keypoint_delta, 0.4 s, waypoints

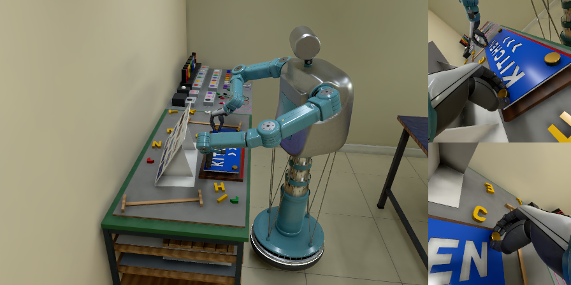R 36 921 1760, -4 100 0, -81 -3 59, 21, tips 14 29 124, 24 64 125, 6 65 125. L -7 922 1371, 0 100 4, -5 4 -100, 21, tips 16 -29 124, 24 -65 125, 6 -65 125. Base. Camera 1820, 1 50 86, 100 -2 0

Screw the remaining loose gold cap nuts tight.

R497499502514501514487500482t501497500i500503500m500504500 L501501502517499496478499501t500502500i500496500m500496500 B500500500
